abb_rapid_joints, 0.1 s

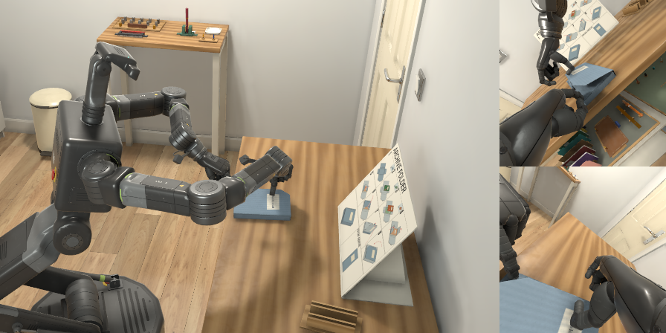R joints 113 45 -100 82 120 -48 -35, 628 -156 51, 7 11 -99, 47 87 13, 29, tips 16 17 107, 16 77 108, 6 44 74, -10 40 66, -22 39 60. L joints 96 20 -88 120 38 -73 71, 469 -81 14, 18 -13 -98, -80 55 -22, 0, tips 33 -78 95, 28 -108 122, 5 -40 64, -10 -38 59, -22 -38 55. Torso joints 141. Base. Camera 10 -1590 1098, 29 80 -53, 95 -32 5
T_ROB_R: MoveAbsJ [112.8,44.6,-100.3,81.7,120.4,-47.9,-34.6], vmax, fine, tool0;
T_ROB_R: g_MoveTo 28.6;
T_ROB_R: Set_thumb [16.0,16.7,106.8];
T_ROB_R: Set_index [16.1,76.9,107.7];
T_ROB_R: Set_middle [6.2,43.7,74.0];
T_ROB_R: Set_ring [-9.9,40.1,66.1];
T_ROB_R: Set_little [-21.7,39.3,59.7];
T_ROB_L: MoveAbsJ [96.4,19.9,-87.9,120.0,38.1,-73.3,71.2], vmax, fine, tool0;
T_ROB_L: g_MoveTo 0.0;
T_ROB_L: Set_thumb [32.7,-78.2,94.7];
T_ROB_L: Set_index [28.3,-108.5,121.8];
T_ROB_L: Set_middle [5.2,-40.1,63.9];
T_ROB_L: Set_ring [-9.7,-38.0,59.0];
T_ROB_L: Set_little [-21.9,-37.8,54.7];
Set_torso [141.0];
Set_base [0.0,0.0,0.0];

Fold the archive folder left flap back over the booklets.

T_ROB_R: MoveAbsJ [111.9,44.2,-100.4,82.0,119.7,-46.8,-34.3], vmax, fine, tool0;
T_ROB_R: Set_thumb [16.1,16.4,106.3];
T_ROB_R: Set_index [16.5,76.7,107.1];
T_ROB_R: Set_middle [6.2,44.1,74.2];
T_ROB_R: Set_ring [-9.9,40.1,66.6];
T_ROB_R: Set_little [-21.5,39.3,60.2];
T_ROB_L: MoveAbsJ [96.6,19.7,-88.0,119.7,39.0,-73.5,70.7], vmax, fine, tool0;
T_ROB_L: Set_thumb [32.9,-77.7,95.1];
T_ROB_L: Set_index [28.3,-102.0,123.8];
T_ROB_L: Set_middle [5.2,-39.8,63.9];
T_ROB_L: Set_ring [-9.7,-37.5,59.7];
T_ROB_L: Set_little [-21.8,-37.3,55.3];
Set_base [-0.1,0.0,0.0];
